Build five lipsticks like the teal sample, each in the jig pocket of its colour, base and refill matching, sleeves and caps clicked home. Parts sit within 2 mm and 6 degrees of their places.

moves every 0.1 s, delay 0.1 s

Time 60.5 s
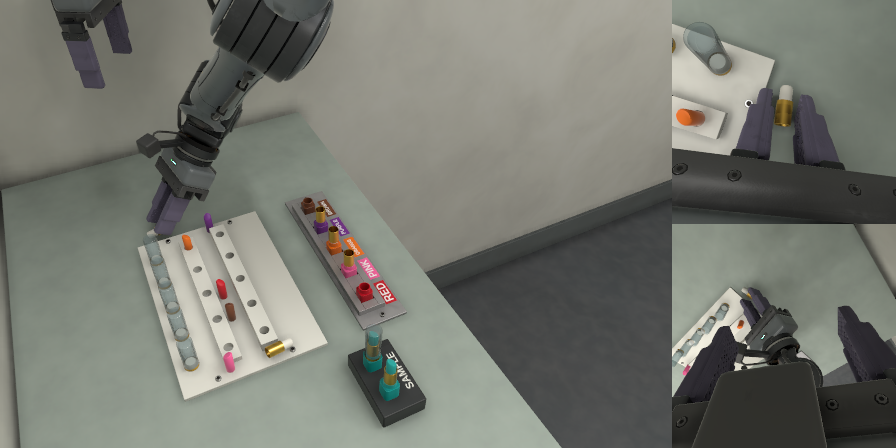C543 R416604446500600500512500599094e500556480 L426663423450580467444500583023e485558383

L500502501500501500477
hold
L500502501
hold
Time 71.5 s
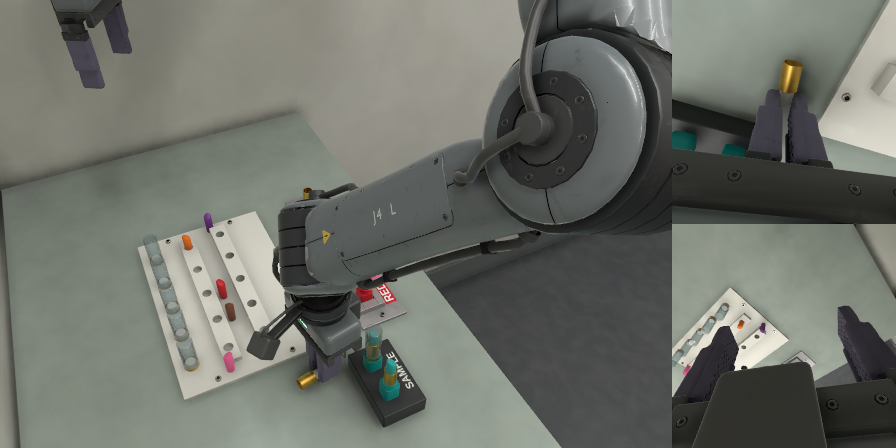C543 R416604446500600500512500599094e500556480 L495665356500600500443500582011e534544312

L500500500500500500510
L500500500500500500508
hold
hold
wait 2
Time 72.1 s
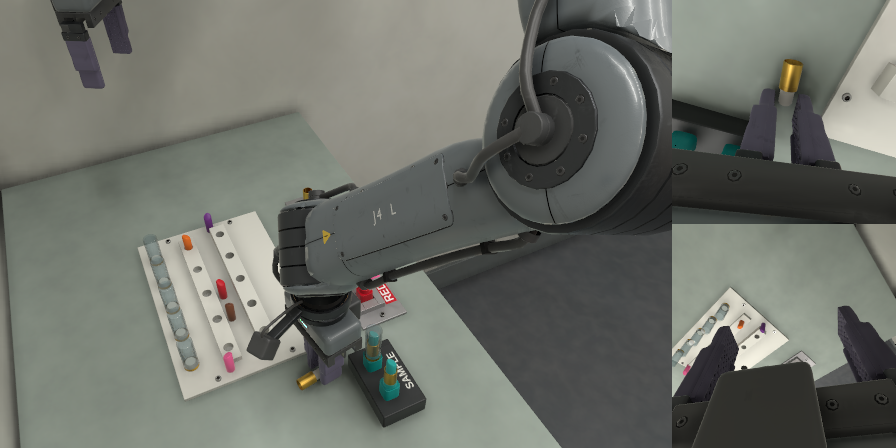C543 R416604446500600500512500599094e500556480 L495665356500600500443500582019e534544312

hold
hold
L497495498502500497507
L494490496506500492500
L487484491510500486500
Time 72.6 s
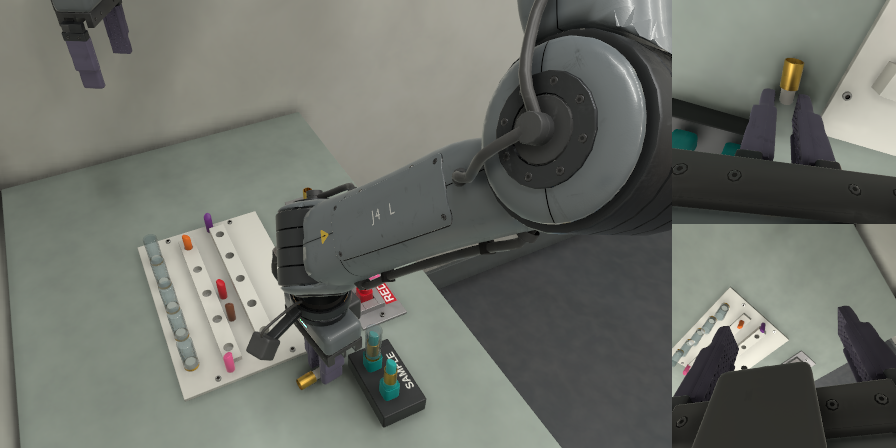C543 R417604446500600500512500599094e500556480 L495664356502600502444500583019e534544312

L485481489512500482500
L487486491510500485500
L492493495507500489500
L498498498504500494500
